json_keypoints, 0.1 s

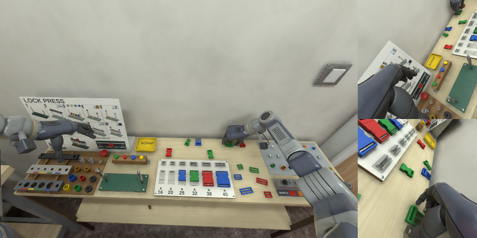R 614 -242 823, 17 -1 -99, 9 100 0, 31, tips 15 15 125, 15 78 126, 7 44 75, -10 40 66, -21 39 59. L 408 366 1044, 0 0 -100, -87 50 0, 96, tips 15 12 123, 21 -106 124, 4 -106 125, -13 -107 122, -28 -104 102. Base. Camera 116 4 1481, 71 3 -70, 5 -100 0
{"right": {"points": [593.6, -240.3, 941.5, 611.8, -266.9, 823.2, 616.4, -216.5, 823.4], "thumb": [14.9, 15.2, 124.7], "index": [15.4, 77.9, 125.8], "middle": [6.5, 43.7, 74.6], "ring": [-9.6, 40.1, 66.1], "little": [-21.0, 39.3, 59.3]}, "left": {"points": [408.2, 366.7, 1164.4, 357.9, 395.1, 1044.3, 458.5, 337.3, 1044.5], "thumb": [15.1, 12.0, 123.1], "index": [21.1, -105.7, 124.2], "middle": [4.0, -106.2, 125.3], "ring": [-12.5, -106.9, 121.5], "little": [-28.1, -104.4, 102.2]}, "base": [0.0, 0.0, 0.000]}

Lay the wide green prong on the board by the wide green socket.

{"right": {"points": [592.7, -240.3, 935.3, 610.9, -266.9, 816.9, 615.4, -216.4, 817.1], "thumb": [15.0, 15.1, 124.7], "index": [15.4, 78.0, 125.8], "middle": [6.5, 43.7, 74.7], "ring": [-9.7, 40.1, 66.3], "little": [-20.7, 39.3, 59.4]}, "left": {"points": [408.1, 366.8, 1164.4, 357.7, 395.3, 1044.3, 458.3, 337.5, 1044.5]}, "base": [0.2, 0.0, 0.000]}
